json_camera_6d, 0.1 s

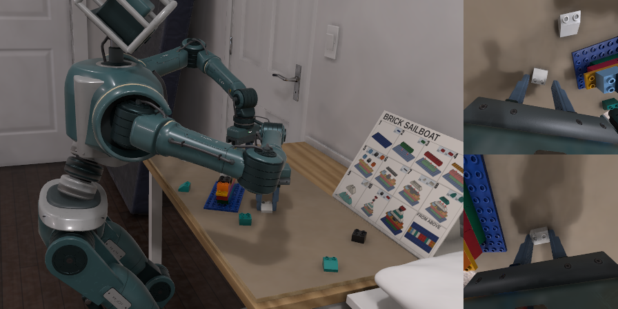R 96 142 1497, -5 94 34, 100 3 7, 31. L 33 25 1717, -4 94 33, -66 22 -72, 46. Base. Camera 650, 5 -94 -33
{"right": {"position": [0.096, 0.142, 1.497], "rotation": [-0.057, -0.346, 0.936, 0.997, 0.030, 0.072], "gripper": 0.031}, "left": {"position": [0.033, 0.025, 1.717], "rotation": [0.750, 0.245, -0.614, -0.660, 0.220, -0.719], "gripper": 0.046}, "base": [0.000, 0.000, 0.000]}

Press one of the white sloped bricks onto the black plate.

{"right": {"position": [0.096, 0.142, 1.497], "rotation": [-0.057, -0.346, 0.936, 0.997, 0.030, 0.072], "gripper": 0.021}, "left": {"position": [0.033, 0.025, 1.717], "rotation": [0.750, 0.245, -0.614, -0.660, 0.220, -0.718], "gripper": 0.046}, "base": [0.000, 0.000, 0.000]}
